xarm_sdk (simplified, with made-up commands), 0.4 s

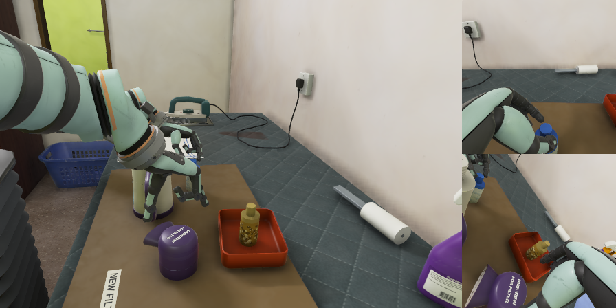R 486 -265 142, 0 0 -100, 99 13 0, 58, tips 13 -9 104, 13 87 105, 6 37 62. L 581 -5 108, 17 -65 -74, -97 -25 0, 14, tips 13 -21 104, 13 -58 105, 6 -37 62. Base. Camera 404 -642 398, 38 84 -38, 92 -39 5
right.set_servo_cartesian([486.1, -264.9, 141.9, -179.9, 0.2, 97.5])
right.set_gripper_position(614)
right.move_thumb(12.9, -8.9, 103.7)
right.move_index(12.8, 87.0, 104.5)
right.move_middle(5.5, 36.9, 62.1)
left.set_servo_cartesian([580.9, -5.2, 107.8, -180.0, -42.3, -75.4])
left.set_gripper_position(145)
left.move_thumb(13.2, -20.9, 104.0)
left.move_index(12.9, -57.7, 104.8)
left.move_middle(5.6, -36.7, 62.0)
base.move(0.0, 0.0, 0.0)

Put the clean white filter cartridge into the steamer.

right.set_servo_cartesian([486.0, -265.0, 141.9, -179.9, 0.2, 97.5])
right.set_gripper_position(607)
right.move_thumb(13.3, -9.0, 103.6)
right.move_index(12.8, 87.0, 104.7)
right.move_middle(5.5, 36.3, 61.7)
left.set_servo_cartesian([581.5, -5.4, 98.4, -180.0, -42.3, -75.4])
left.set_gripper_position(85)
left.move_thumb(13.1, -25.3, 104.6)
left.move_index(12.8, -53.2, 105.0)
left.move_middle(5.6, -36.8, 61.9)
